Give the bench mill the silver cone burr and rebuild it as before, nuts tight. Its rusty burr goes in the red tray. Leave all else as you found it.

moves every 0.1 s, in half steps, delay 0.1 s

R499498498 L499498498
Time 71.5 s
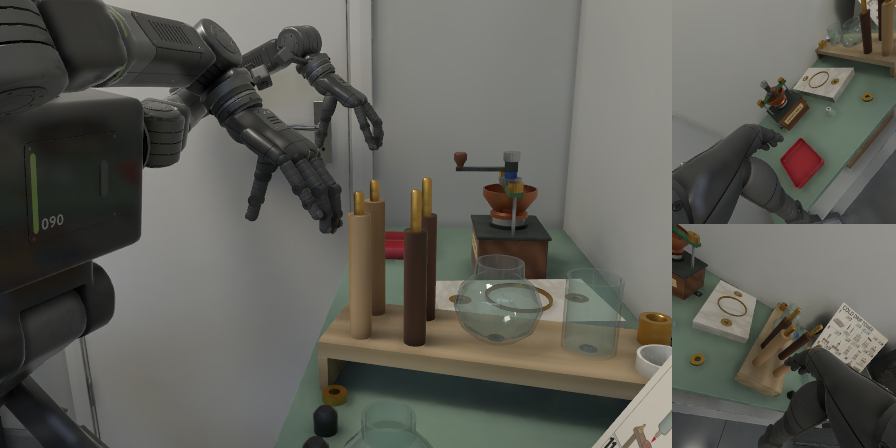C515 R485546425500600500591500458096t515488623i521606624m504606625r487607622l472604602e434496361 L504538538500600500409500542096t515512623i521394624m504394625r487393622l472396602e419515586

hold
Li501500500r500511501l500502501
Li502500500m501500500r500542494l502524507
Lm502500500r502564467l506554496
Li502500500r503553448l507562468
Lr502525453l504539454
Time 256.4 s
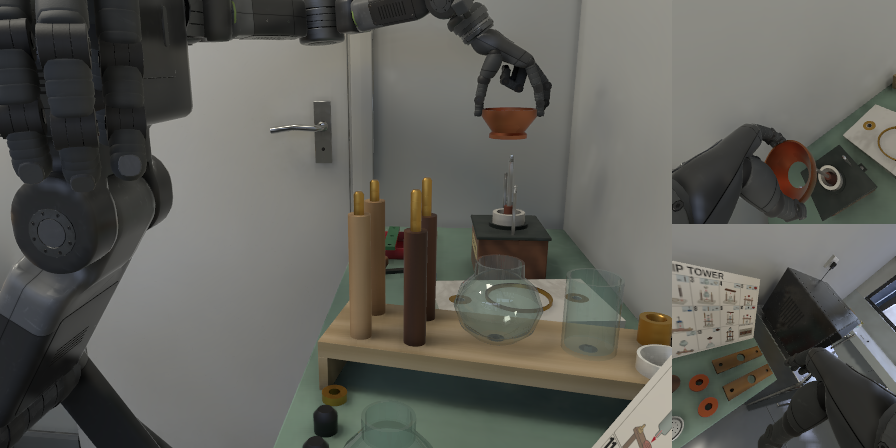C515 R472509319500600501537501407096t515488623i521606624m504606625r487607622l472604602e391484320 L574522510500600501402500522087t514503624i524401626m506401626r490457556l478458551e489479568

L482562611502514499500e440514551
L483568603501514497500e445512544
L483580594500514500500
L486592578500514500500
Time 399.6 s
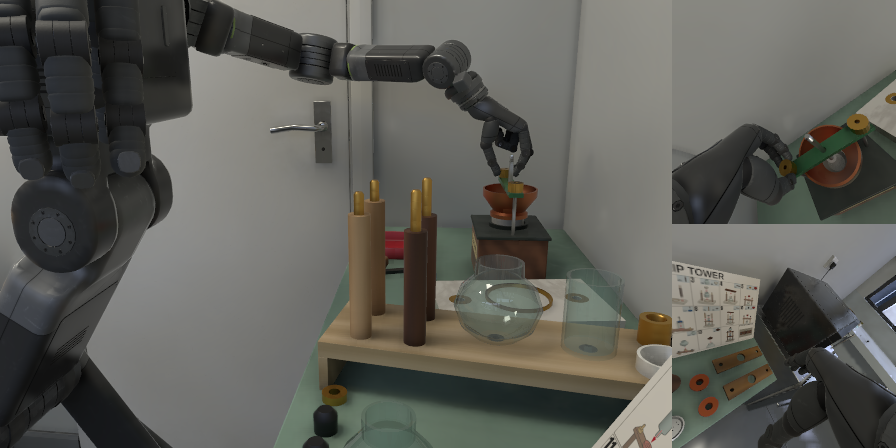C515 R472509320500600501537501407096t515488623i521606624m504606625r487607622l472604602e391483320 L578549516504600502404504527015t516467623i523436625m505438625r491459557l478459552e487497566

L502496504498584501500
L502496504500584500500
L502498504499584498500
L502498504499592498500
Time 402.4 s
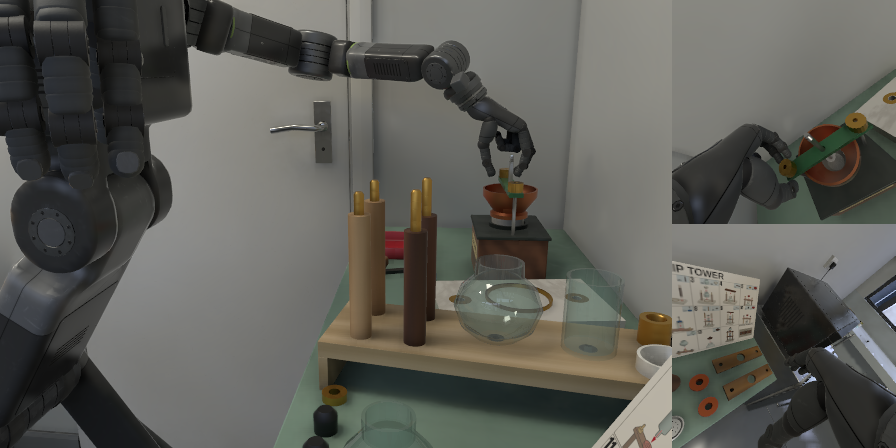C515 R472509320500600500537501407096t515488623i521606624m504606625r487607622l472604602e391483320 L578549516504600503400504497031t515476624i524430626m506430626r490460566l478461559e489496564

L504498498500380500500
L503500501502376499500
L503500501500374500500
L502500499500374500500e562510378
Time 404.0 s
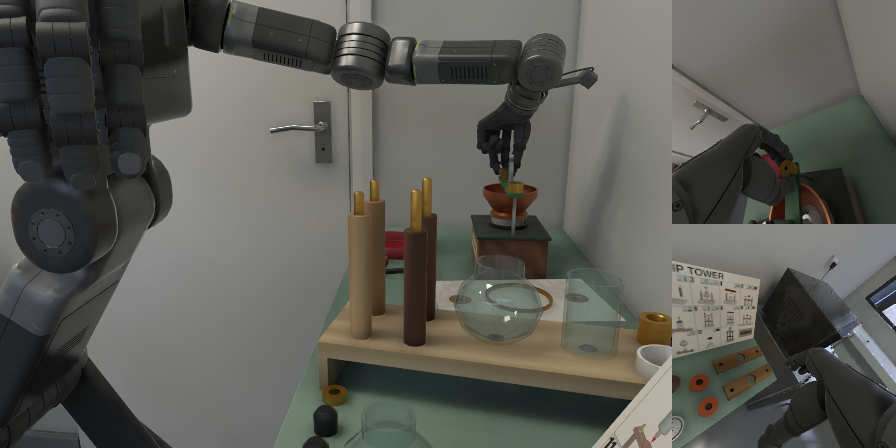C515 R472509319500600501537501407096t515488623i521606624m504606625r487607622l472604602e391483320 L579549515497600505518505402016t515469624i524437625m506438625r490460565l479461558e510498516

L499496503500586500500t503477491i498514495m500511495r500500497
L497498504498606501500r500500497l501499498
L497498504498618501500l500500498
L496496502500624500500t503478492i498512496m499510496r500500497l500500498e446494630
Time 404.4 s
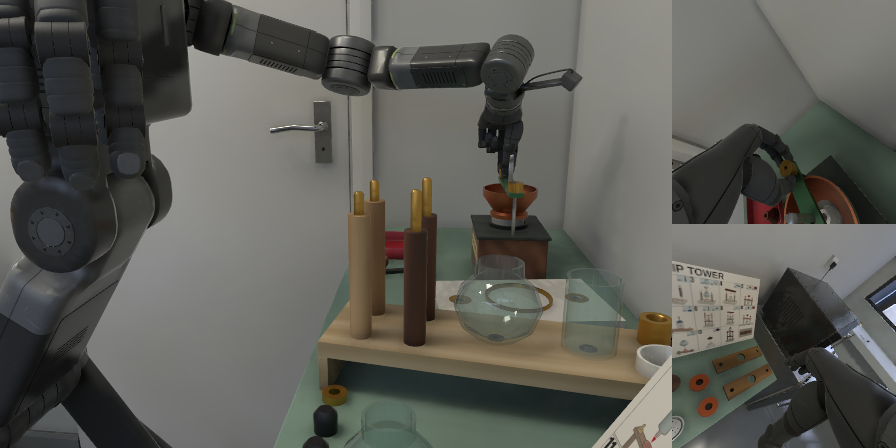C515 R472509320500600501537501407096t515488623i521606624m504606625r487607622l472604602e391483320 L578549516500600505457505410016t515469624i524438625m507439624r490460561l479460555e504502538

L498496501500626500500
L498496501500626500500t503479493m499509496r500499497l500499498
L496496502498626501500t503481493i498511496l500499498e438476594
L496498502498624501500t503482494m500508497r500499497
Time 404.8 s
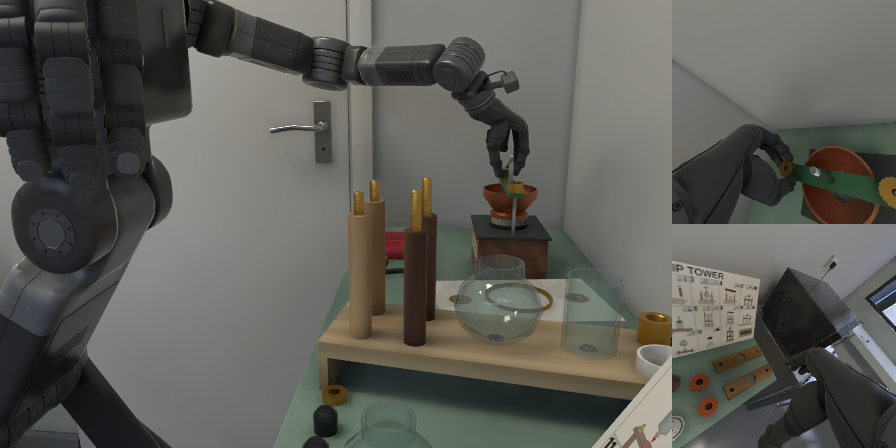C515 R472509320500600501537501407096t515488623i521606624m504606625r487607622l472604602e391484320 L578549516503600504405504470016t515468624i524437625m506439625r490459558l479460553e493499559

L498498501498610501500l500499498e461468554
L498498501499596498500r500499498
L498496501499586498500l500499499
L498496501498582501500r499498499
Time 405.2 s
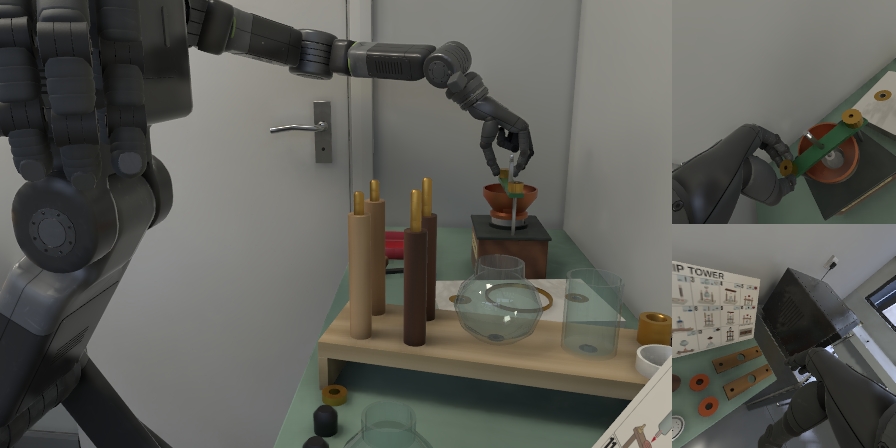C515 R472509320500600500537501407096t515488623i521606624m504606625r487607622l472604602e391484320 L578549516505600502406504535016t515468623i525437625m506438625r490458556l478459551e487495566

L498496501498582501500
L499496503498582501500
L499498503500586500500
L499498503500592500500
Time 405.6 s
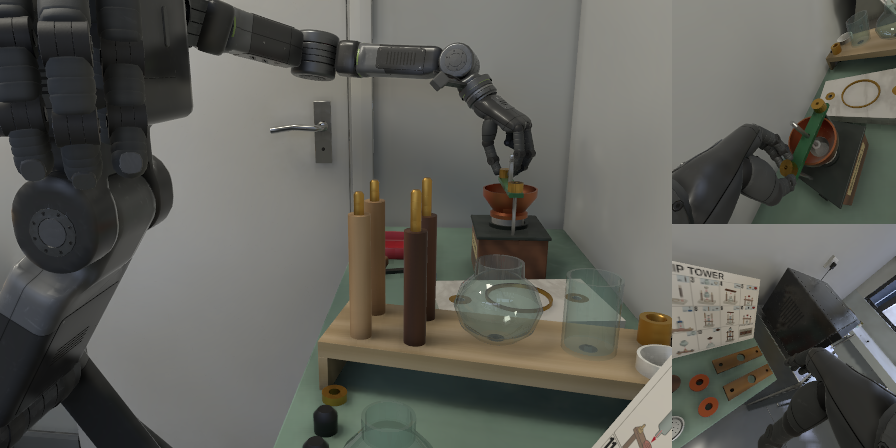C515 R472509320500600500537501407096t515488623i521606624m504606625r487607622l472604602e391484320 L578549516505600499437504578016t516468624i525437625m506438625r490457556l478458551e490496563

L498498501498592501500
L498498501498586501500
L498496501500572500500t501487496i498509497m500506497
L496496500500548500500t500496499i499502499m500502499
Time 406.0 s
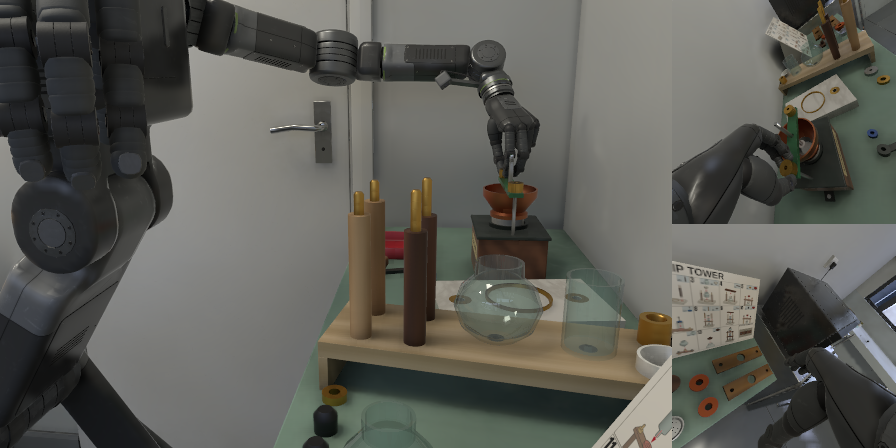C515 R473509320500600500537501407096t515488623i521606624m504606625r487607622l472604602e391484320 L579549516503600496487504599016t515468624i524437625m506438625r490457556l478458551e501497547

L496496500500524500500t500501500i500499500m500499500
Li501498500m500498500
Lt501501500i501498500m500498500
Lt501501500i500497500m500497500
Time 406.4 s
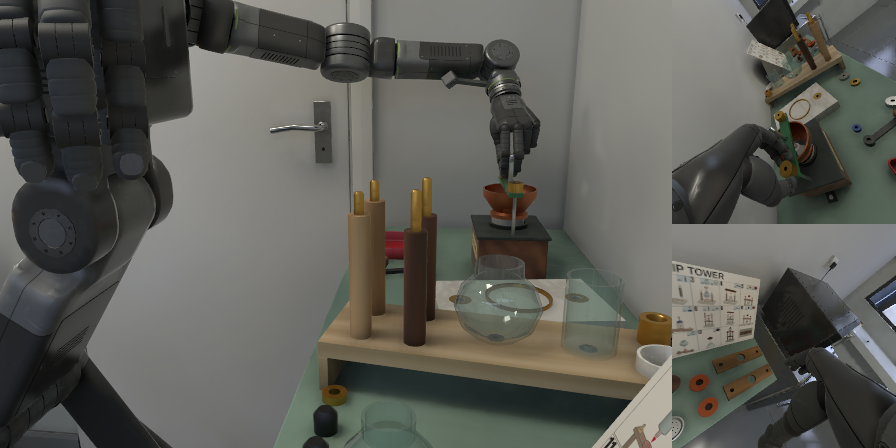C515 R472509320500600501537501407096t515488623i521606624m504606625r487607622l472604602e391484320 L578549516503600495498505600021t515471624i525435625m506436625r490457556l478458551e504495542

Lt501505500i500495500m500494500r500501502l500501501
Lt500505500i499496500m500494500r500502504l500501504
Lm500496500r501503505l500501503
L501500502500496500500r500501506l501501505
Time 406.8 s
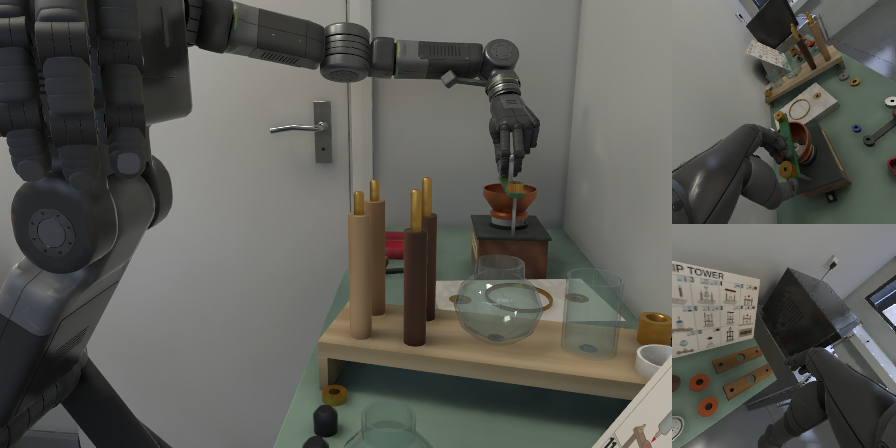C515 R472509320500600501537501407096t515488623i521606624m504606625r487607622l472604602e391484320 L578549516503600496498504600031t515476624i524431625m506430625r490459559l478460554e504495542

L499500503502474499500
L499498503502448499500r500500504l500500503e453510582
L497498504500424500500l500500502
L496496502498410501500r500500502l500500502
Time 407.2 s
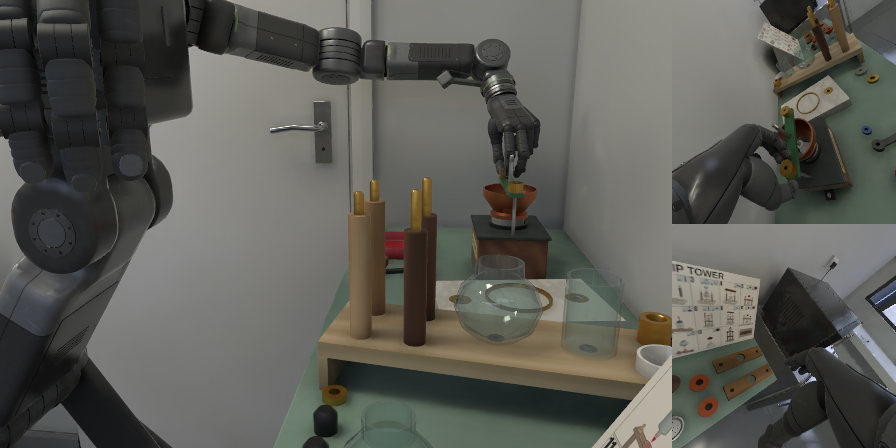C515 R472509320500600501537501407096t515488623i521606624m504606625r487607622l472604602e391483320 L579549516504600498470503595031t515476624i524431625m506430625r490460565l478460557e497497554

L496500500499406498500
L496498497499412498500r500500501
L497498495499418498500
L498498496497418499500l501501501
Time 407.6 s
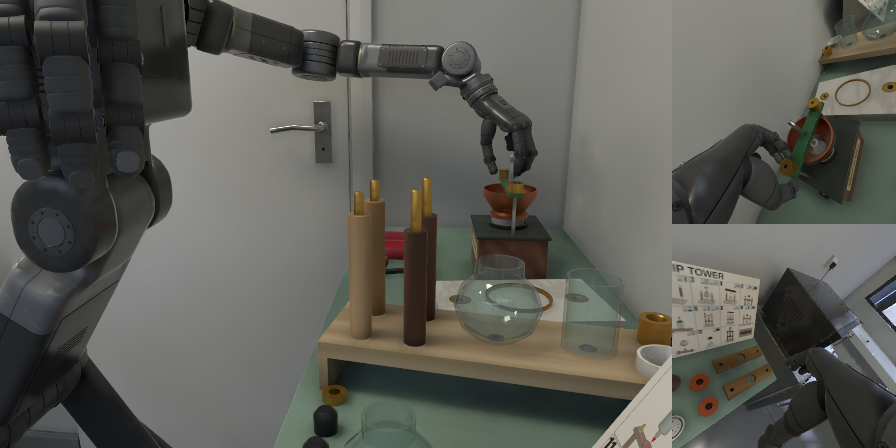C515 R472509320500600501537501407096t515488623i521606624m504606625r487607622l472604602e391483320 L578549517505600501423503564031t515476624i524431625m506430625r490460566l478460559e488495565

L500498496497418499500
L500498500498416501500
L502498499500412500500
L502498499502402499500
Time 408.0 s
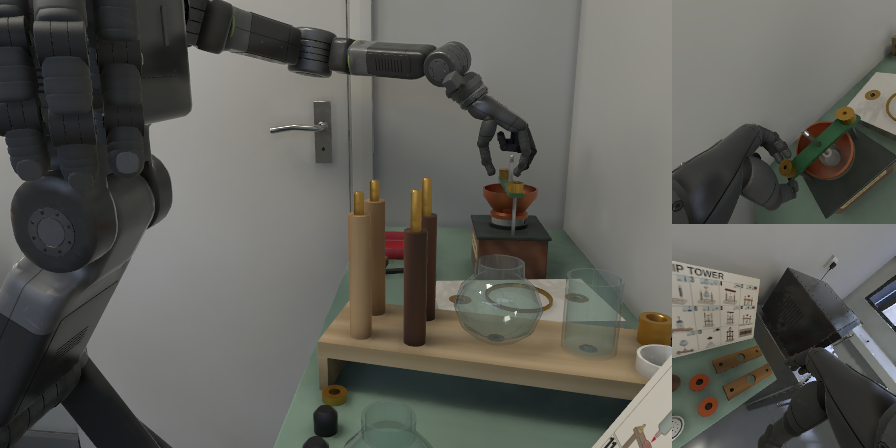C515 R472509320500600500537501407096t515488623i521606624m504606625r487607622l472604602e391483320 L578549516504600502401503515031t515476624i524430625m506430625r490460566l479461560e488494565

L504498498501390497500
L504498498501382497500
L504500500500376500500e561516409
L503500501500376500500
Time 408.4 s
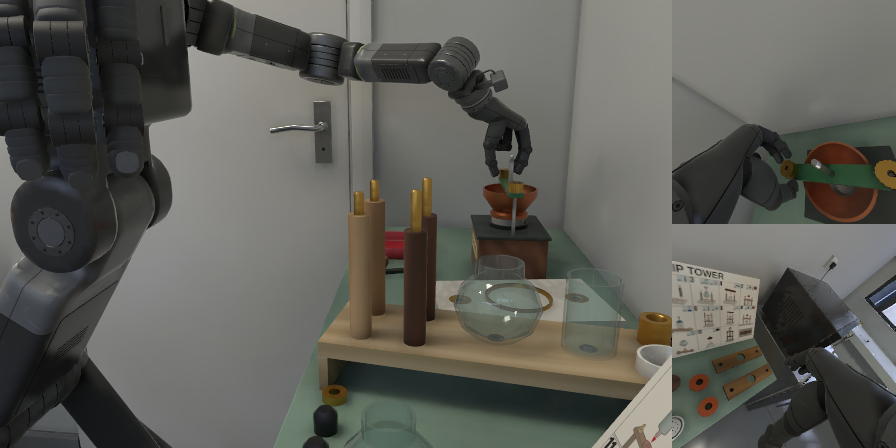C515 R472509320500600500537501407096t515488623i521606624m504606625r487607622l472604602e391483320 L578549516503600504417505445031t515476624i524430625m506430625r490460566l479461560e497498553

L503500501501376502500
L500500500501380502500
L500500500501386502500
L498500501501398502500
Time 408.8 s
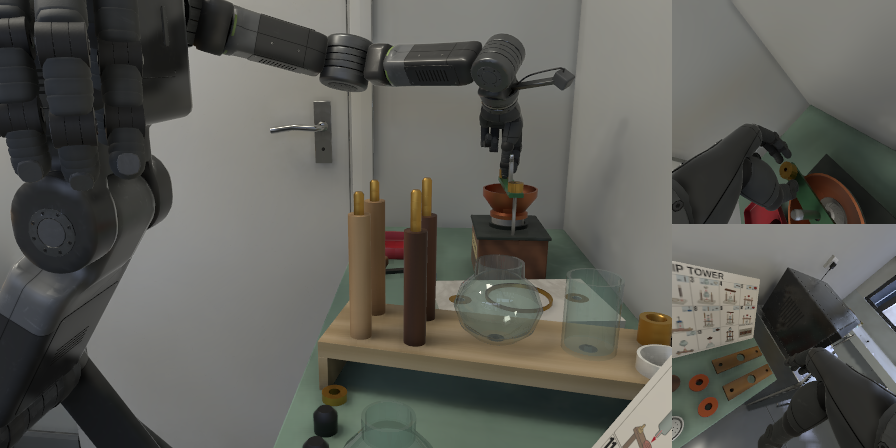C515 R472509320500600500537501407096t515488623i521606624m504606625r487607622l472604602e391483320 L579549516499600505480504402031t515476624i524430625m506430625r490460566l479461560e507500531

L498500501501414502500t500499500i500501500m500501500
L496498502501442502500t500496500i500504500m500505500
L497498504500470500500
Li500504500m500505500
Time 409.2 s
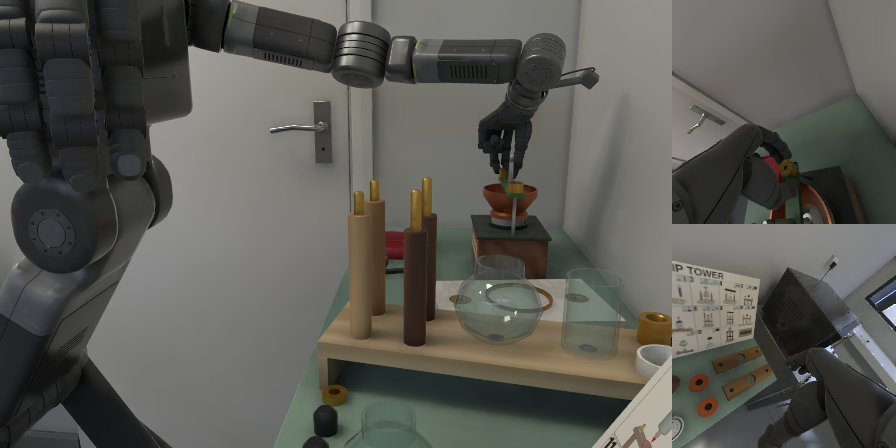C515 R472509319500600501537501407096t515488623i521606624m504606625r487607622l472604602e391483320 L579549515496600504522505402025t515473624i524433625m506433625r490460566l479461560e511496513

L498500505500498500500t500497500i500505500m500505500
Lt500497500
L498498501500502500500
L500498500500522500500t500494498i499503499m500503498r500500499l500500499
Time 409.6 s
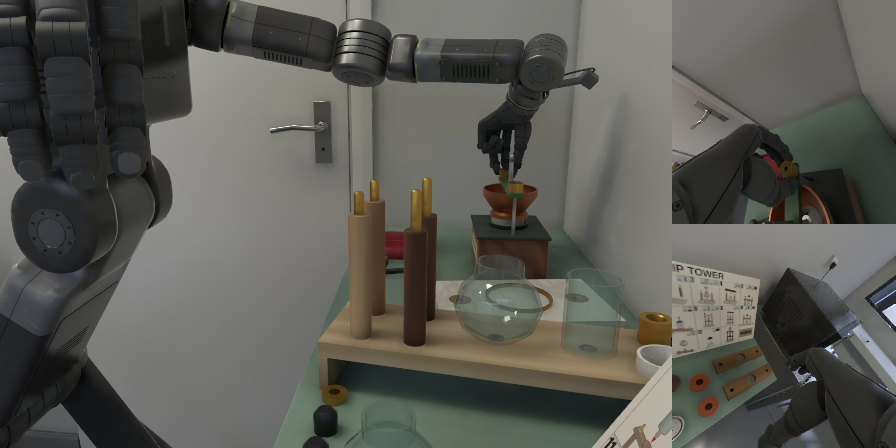C515 R472509320500600501537501407096t515488623i521606624m504606625r487607622l472604602e391483320 L579549516496600504522505403020t515472624i524437625m506437626r490460566l479461560e511496513

L498498501500546500500t501483495i498508497m500508496r500500497l500500498e488516577
L499498503500574500500t502475490i498513495m500513493l500500497
L497498504500594500500r500500497l501500497
L496498502498608501500t502476491i498513496m499514494r500500497
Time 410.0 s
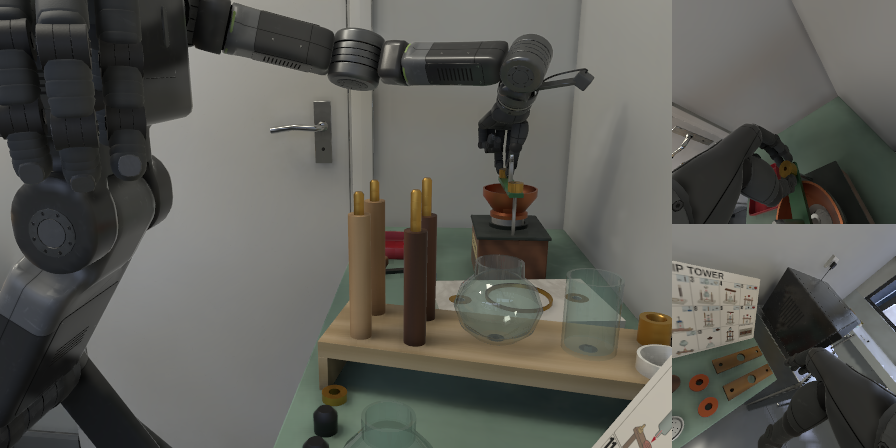C515 R472509320500600501537501407096t515488623i521606624m504606625r487607622l472604602e391484320 L579549516498600506481505402016t515469623i524439625m507438624r490460563l479461557e507500530

L496496502498616501500r500500497l501499498e451494625
L497496504498622501500r500500497l500500498
L495496504498624501500r500500497l500500498
L495498504498624501500i498512496m500512495l500500498
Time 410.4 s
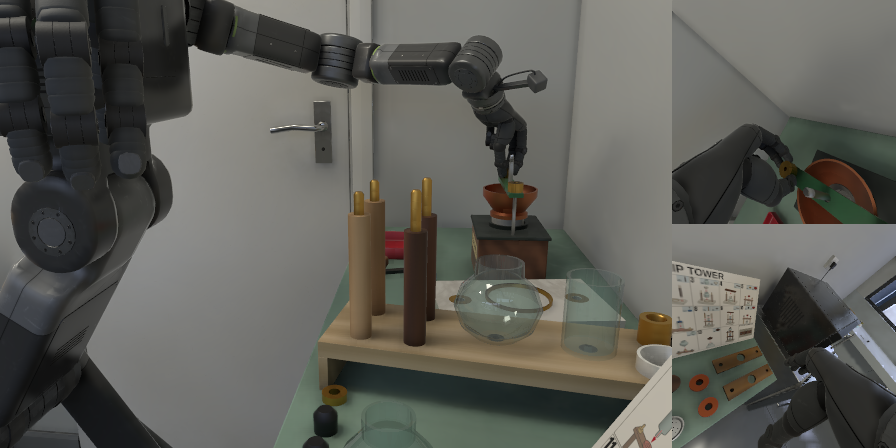C515 R472509320500600501537501407096t515488623i521606624m504606625r487607622l472604602e391483320 L578549516501600505418504443016t516469623i523439625m505438625r490460560l479461554e498498552

L495498504498626501500t501477492i498511496r500499497l500499498e439478586
L497498504499618498500t501479492l500499498e452468567
L498498505497604499500t501480493i499511496m500512495
L498498505497592499500t500481494r499499499l500499499
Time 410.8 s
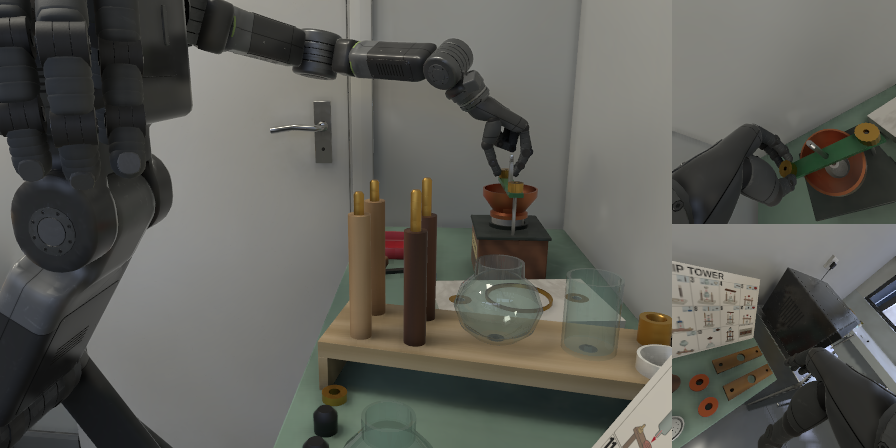C515 R472509320500600501537501407096t515488623i521606624m504606625r487607622l472604602e391483320 L578549516504600503401504515016t516468623i523438625m505438625r491459557l479460552e489494565

L500498504498584501500t500482494i499511496m500511495
L500498504500580500500t500483494r499499499l500499499
L500498504500578500500i498509497r500498499
L501498506498580501500t501483494
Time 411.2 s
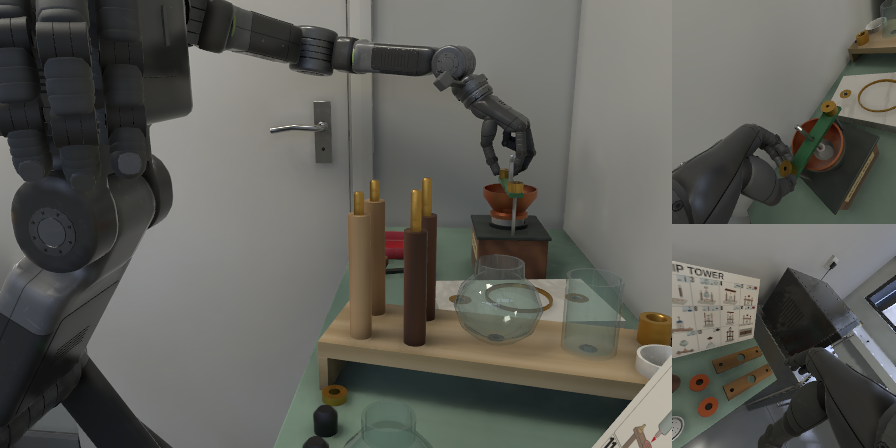C515 R472509320500600501537501407096t515488623i521606624m504606625r487607622l472604602e391483320 L578549516505600501423503563016t515469624i524438625m506437625r490458556l478459551e489494565

L503498505498586501500
L503498505498590501500t501481494i498511497m500512495
L502498504498590501500
L502498504498582501500
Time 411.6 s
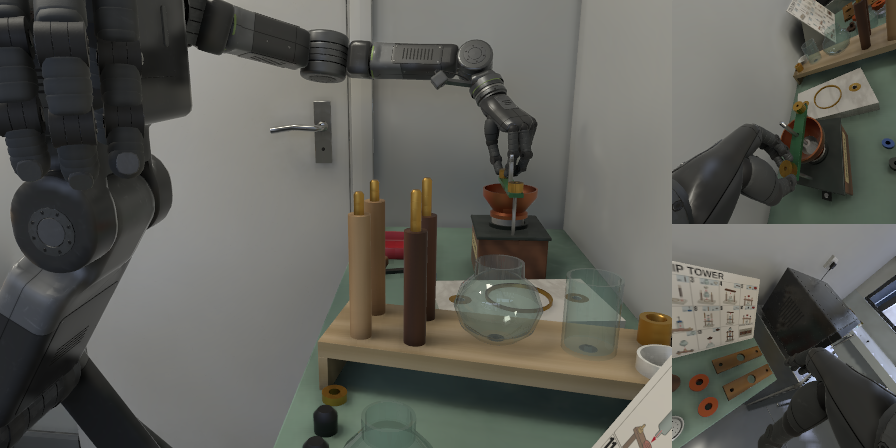C515 R472509320500600501537501407096t515488623i521606624m504606625r487607622l472604602e391483320 L578549516504600498469503595016t516469624i524438625m506437625r490457556l478459551e497497554

L501498502498562501500t500490497i499506498m500506498
L499498503498536501500t500500499i500500499m499500500
L499498503500514500500t500501500i500499500m500499500
L499498503500504500500t500501500i500498500m500498500
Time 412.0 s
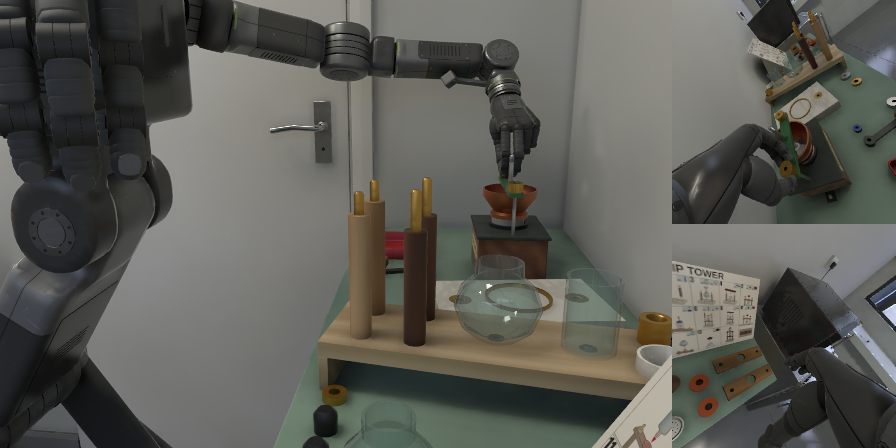C515 R472509319500600501537501407096t515488623i521606624m504606625r487607622l472604602e391483320 L578549516503600496498504600019t516471624i524437625m506436625r490457556l478459551e505495541

Lt500501500i500498500m500498500
Lt500502500i500497500m500497500
Lt500505500i500494500m500495500r500502504l500500502
Li500495500r500501504l500501503
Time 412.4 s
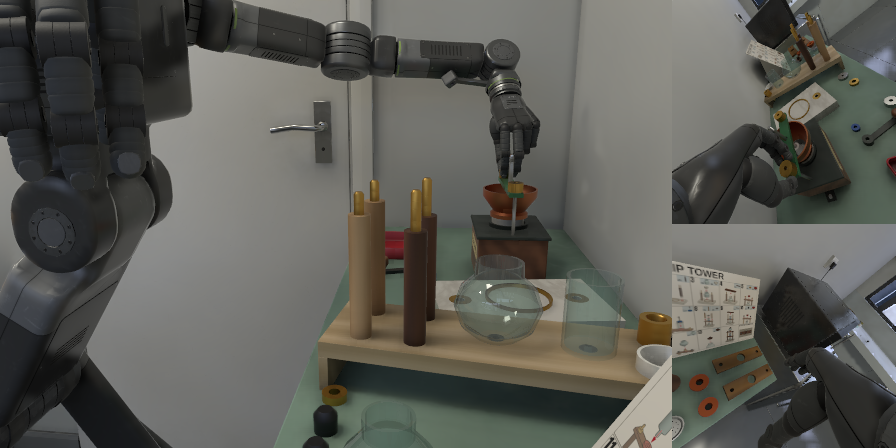C515 R472509320500600501537501407096t515488623i521606624m504606625r487607622l472604602e391483320 L578549516503600496498504600025t516473624i524433625m506433625r490457556l478459551e505494541

Li500497500r500502507l501502506
L500498500l500501503
Lt499501501r500500504
Lr500500502l500500502
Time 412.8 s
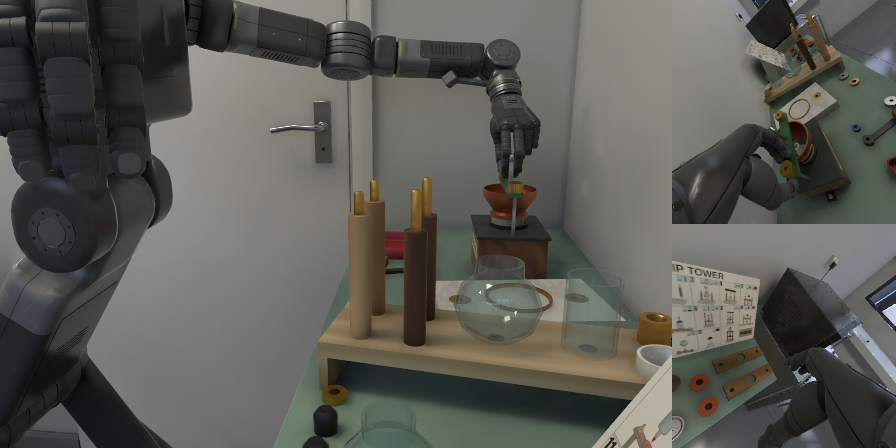C515 R472509320500600501537501407096t515488623i521606624m504606625r487607622l472604602e391483320 L578549516502600496498504600031t515476624i524430625m506430626r490459563l478460556e505494541

Lr500500502
hold
Lr500500502l500500502
L500498500500496500500r500501501
L500500500500476500500
L498500501502454499500l501500501e454510581
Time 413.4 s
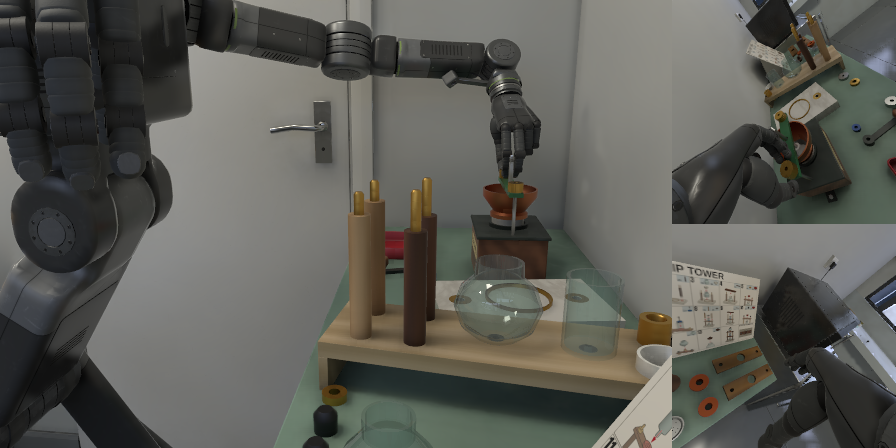C515 R472509320500600501537501407096t515488623i521606624m504606625r487607622l472604602e391483320 L579549516503600496496504600032t515477625i524430625m506430626r490460566l478460559e504495543

L495498504502430499500
L495496503499414498500
L496498502499406498500
L497498499497410499500
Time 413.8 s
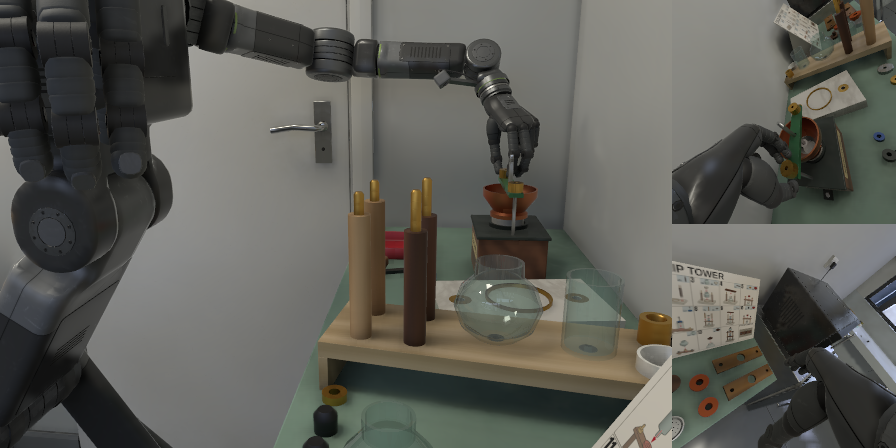C515 R472509320500600501537501407096t515488623i521606624m504606625r487607622l472604602e391483320 L578549516504600499452503588032t515477625i524430625m506430626r490460566l479460559e492495561

L498498496497418499500
L498498496497422499500
L498498496500422500500
L499498498500420500500
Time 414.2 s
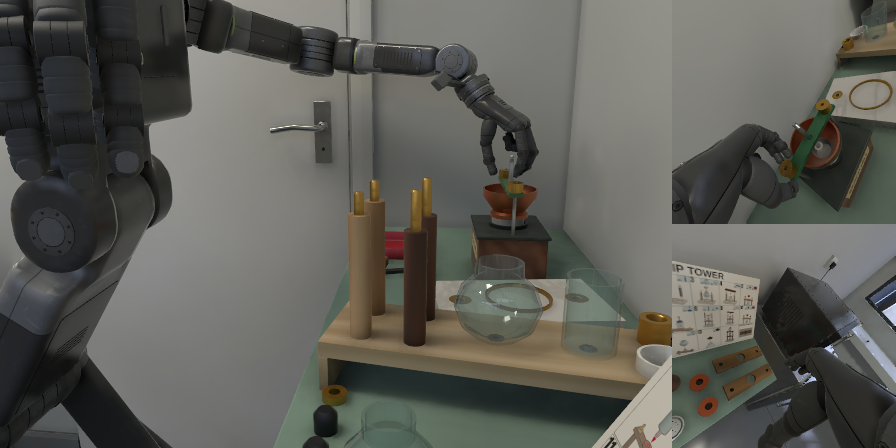C515 R472509320500600501537501407096t515488623i521606624m504606625r487607622l472604602e391483320 L578549516505600501414504551032t515477625i524430625m506430626r490460566l479460559e488493566

L501498497500418500500
L502498499499406498500
L502500499499392498500
L503500501499380498500
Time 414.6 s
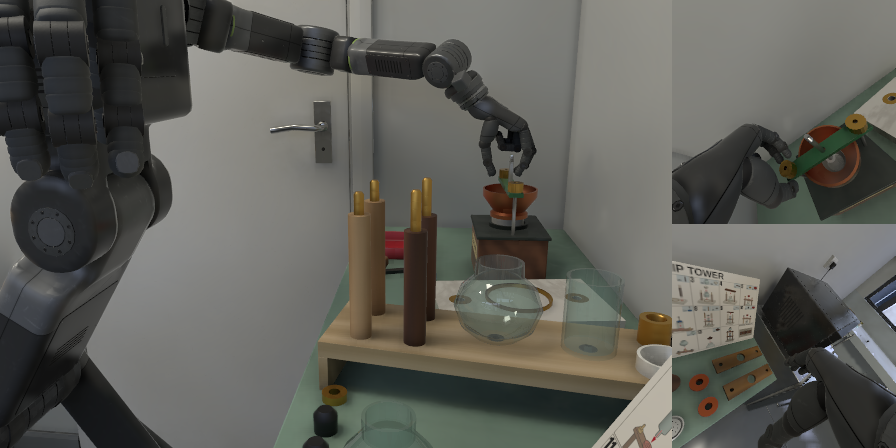C515 R472509320500600500537501407096t515488623i521606624m504606625r487607622l472604602e391483320 L578549516504600503400504497032t515477625i524430625m506430626r490460566l479460559e491494562

L504498498500376500500e563516413
L504498500503374501500
L503498501503374501500
L500500500501378502500
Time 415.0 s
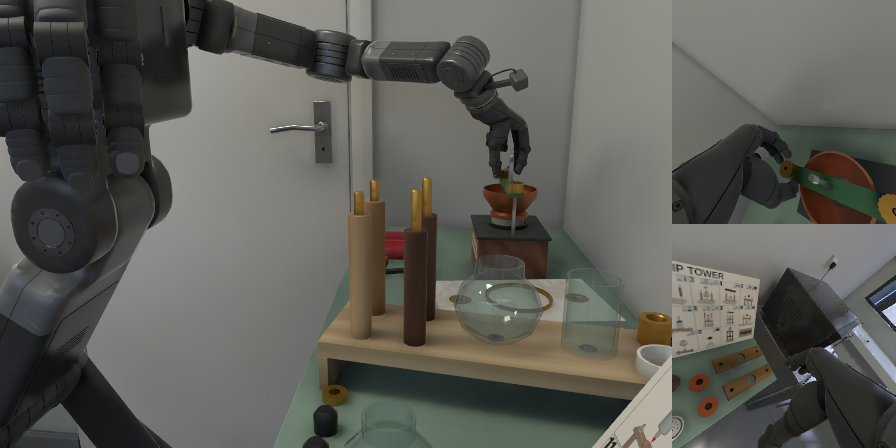C515 R472509320500600500537501407096t515488623i521606624m504606625r487607622l472604602e391484320 L579549516502600505432504426032t515477625i524430625m506430626r490460566l479460560e502498544

L498500501501386502500e545498377
L498500501501396502500
L499498503501408502500
L498500501500434500500t500493500i500505500m500505500
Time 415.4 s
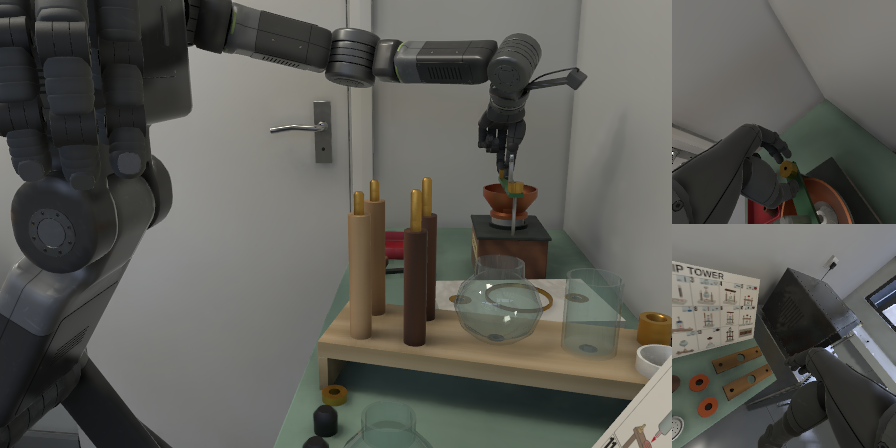C515 R472509320500600501537501407096t515488623i521606624m504606625r487607622l472604602e391483320 L579549515498600505498505400032t515477625i524430625m506430626r490460566l479460560e510497522

L496500502500462500500
L497500504500486500500t500493500i500505500m500506500
Lt500498500i500503500m500501500
Lt501493498i499503499m500503498r500500499l500500499
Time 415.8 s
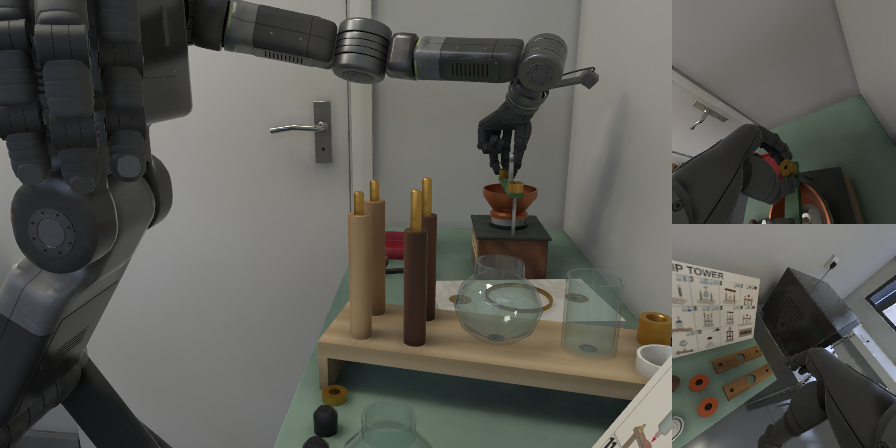C515 R472509319500600501537501407096t515488623i521606624m504606625r487607622l472604602e391483320 L579549515497600504522505403020t515470625i524435626m506435626r490460566l479460560e511495514

L499498503500500500500t502483494i499507497m500507496r500500497l500500498
L499498503500514500500t502479492i498509497m500510496l500500497
L499498503500538500500t502480492i499510497r500500497
L499496503500568500500t501483494r500500497l501499498
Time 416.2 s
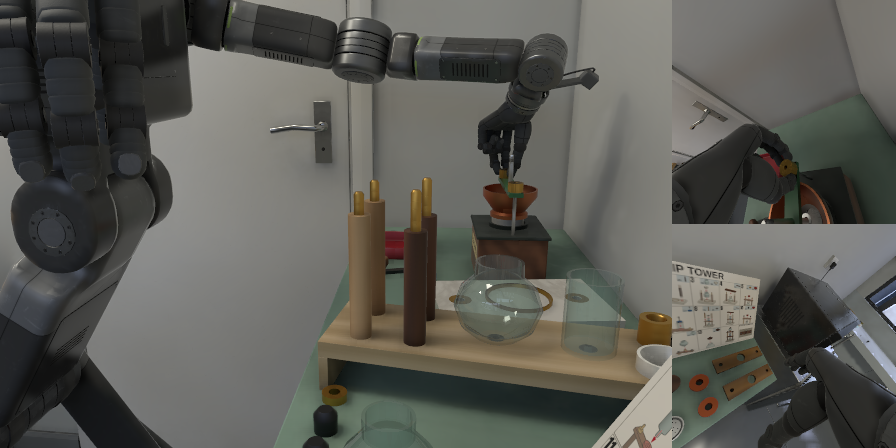C515 R472509319500600501537501407096t515488623i521606624m504606625r487607622l472604602e391483320 L579549515497600504517505402016t515467624i524436625m506435625r490460563l479460557e510497518

L497496504500592500500t501482493m500510496r500500497l501499498e471510620
L497496504500612500500t502477491i498511496m500512495r500500497l501499498
L497496504498622501500t503475490r500500497l500500498
L497496504498626501500l500500498e443488627
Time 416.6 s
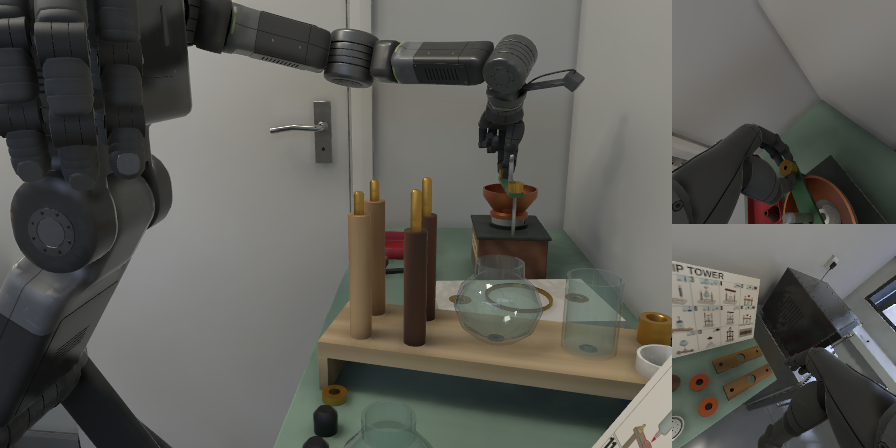C515 R472509320500600501537501407096t515488623i521606624m504606625r487607622l472604602e391483320 L578549515499600506458505409016t515467624i524438625m506436625r490460560l479459555e504498541

L497496504497626499500r500499498l500500498
L499496503499624498500r500499498l500500498
L499496503499624498500
L499496503500618500500t503476491i498510497r499499499l500499499e453474564
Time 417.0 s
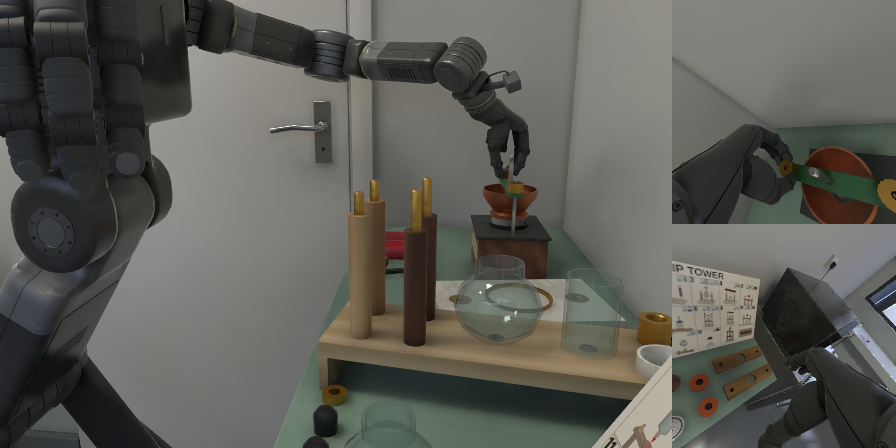C515 R472509320500600501537501407096t515488623i521606624m504606625r487607622l472604602e391483320 L578549516503600505406504467016t515467624i524437624m507436625r491459558l479459552e493496560

L499496503498604501500
L501496502497590499500e482476526
L500496500497582499500t503478491r500498499
L500496500497578499500
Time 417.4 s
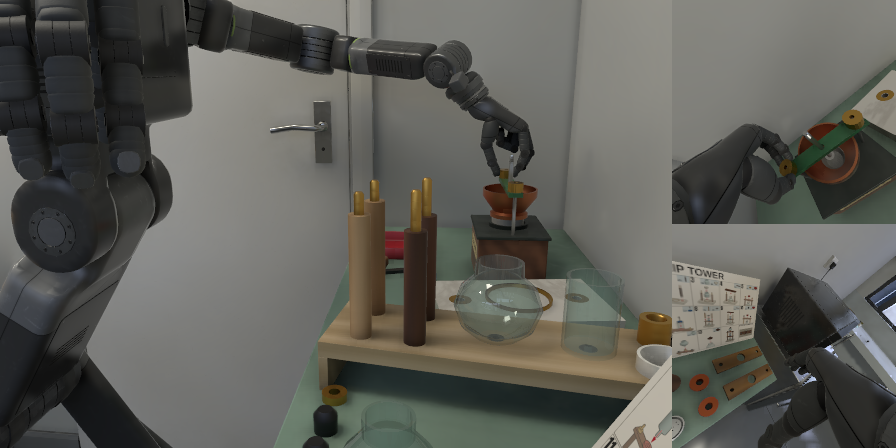C515 R472509320500600501537501407096t515488623i521606624m504606625r487607622l472604602e391483320 L578549516504600502406503533016t515467624i524437625m507436625r490459557l478458552e488491566

L501496502500578500500t503479492m499511496l500500499
L501496502500580500500t502481493i498509497m499509496
L502496499500584500500t501479492i498510497m499510496
L503496501499590498500e543530437
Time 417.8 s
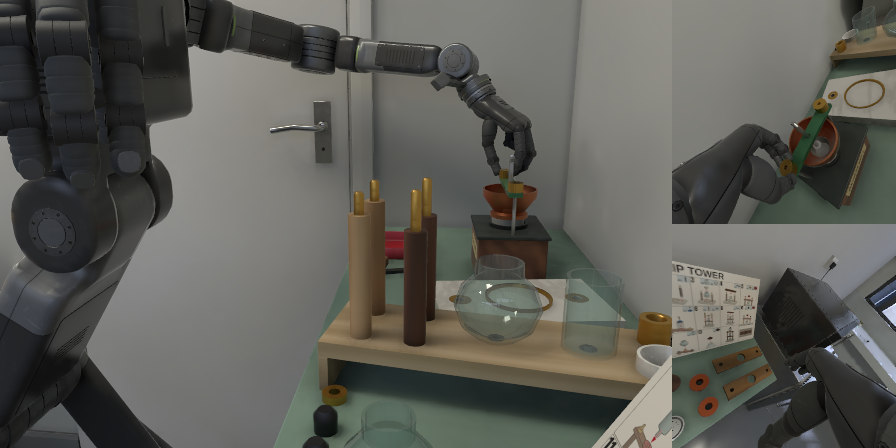C515 R472509320500600500537501407096t515488623i521606624m504606625r487607622l472604602e391483320 L578549516504600500433503574016t516467624i524437625m506436625r490457556l478458551e491494562

L502496499499592498500
L500498500497586499500
L499496498500572500500t500486495i499507498m500506498
L499496498500546500500t500497499i500502499m500502499
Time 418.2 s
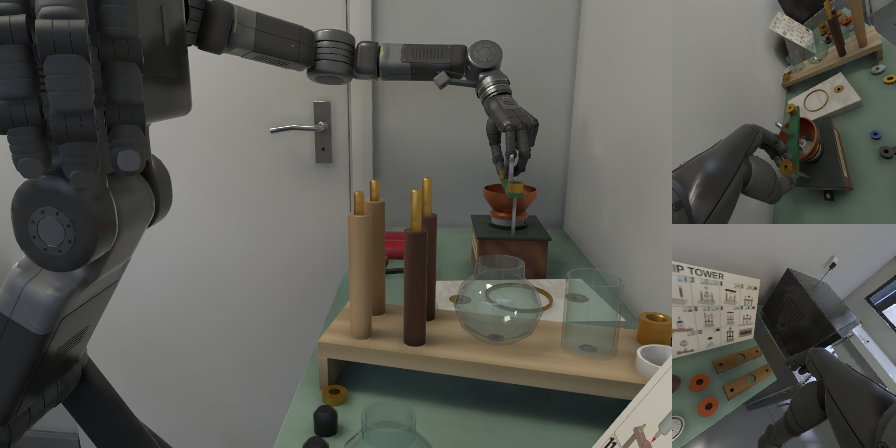C515 R472509320500600500537500407096t515488623i521606624m504606625r487607622l472604602e391483320 L578549516503600496483505598016t516467624i524437625m505437624r490457556l478458551e502496546

L498496496503522501500t500501500i500499500m500499500
L497496499t500501500i500498500m500498500
Li500497500m500497500
L498498501500500500500t500500499i500496500m500497500
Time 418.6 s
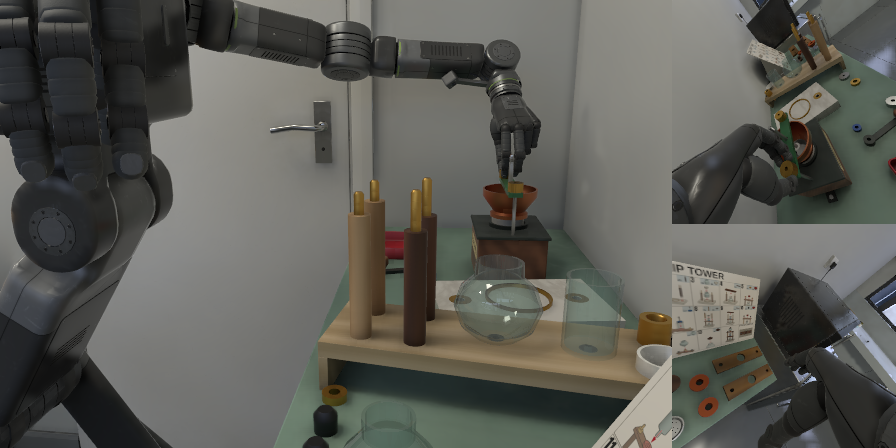C515 R472509320500600501537501407096t515488623i521606624m504606625r487607622l472604602e391483320 L578549516503600496498504600021t516471624i524435625m505435625r490457556l478458551e505494541

Lt499505499i500495500m500496500r500501502l500501501
Lt499506500i500497501r500503503l501502505
Lt499506500m501498500r500502506l500501504
L499500503502484499500t499502501m501499501r500501504l501502504
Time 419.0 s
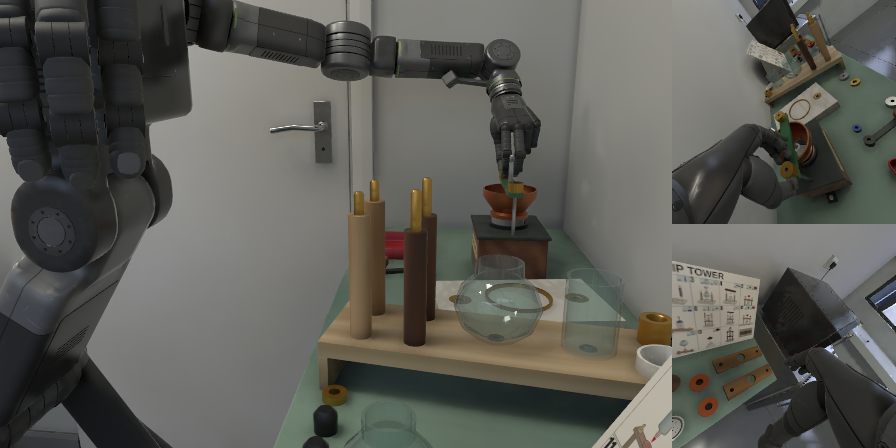C515 R472509320500600501537501407096t515488623i521606624m504606625r487607622l472604602e391483320 L578549516503600496498504600030t516475624i524431625m505431625r490459558l478460553e505494541

L499498503502458499500l501501504
L498498505500432500500r500500502l501501504
L495498504500416500500r500500502l500499503
L496498502499408498500r500500502l500500502
